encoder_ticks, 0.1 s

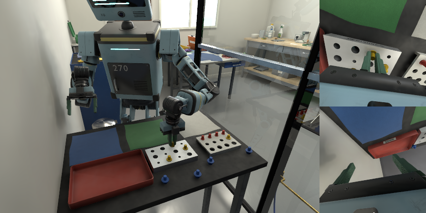R joints 30 13 -22 137 14 -104 14, 431 -142 200, 63 22 -75, -34 94 -1, 110. L joints 43 46 -38 106 53 -100 69, 420 303 52, 0 0 -100, -50 87 0, 12. Torso joints 489. Base. Camera 1164 374 629, -88 -15 -45, -17 99 -2
2391,2192,1802,3606,2204,865,2206,110,2542,2566,1610,3256,2656,915,2832,12,489,0,0,2048

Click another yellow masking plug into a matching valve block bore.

2398,2190,1800,3604,2204,862,2206,110,2534,2563,1603,3242,2644,931,2825,8,488,0,0,2048
